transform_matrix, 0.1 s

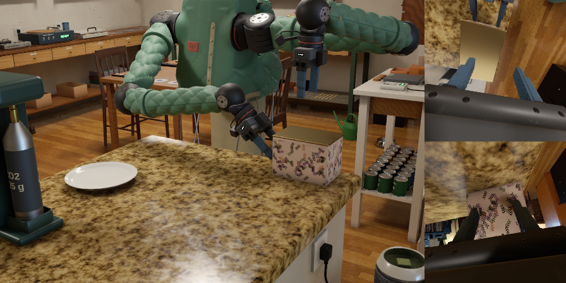R 627 595 53, 1 74 -67, -100 1 0, 61. L 588 667 231, 0 -4 -100, -100 2 0, 70. Camera 1833 1196 533, -78 -54 -32, -56 83 -3
right matrix: -0.009 -1.000 0.006 0.627 -0.669 0.010 0.743 0.595 -0.743 0.003 -0.669 0.053; gripper: 0.061
left matrix: -0.021 -1.000 -0.001 0.588 -0.999 0.021 -0.038 0.667 0.038 0.000 -0.999 0.231; gripper: 0.070

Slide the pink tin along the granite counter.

right matrix: -0.009 -1.000 0.009 0.627 -0.668 0.013 0.744 0.606 -0.744 0.001 -0.668 0.053
left matrix: -0.021 -1.000 -0.002 0.588 -0.999 0.021 -0.037 0.667 0.037 0.001 -0.999 0.231
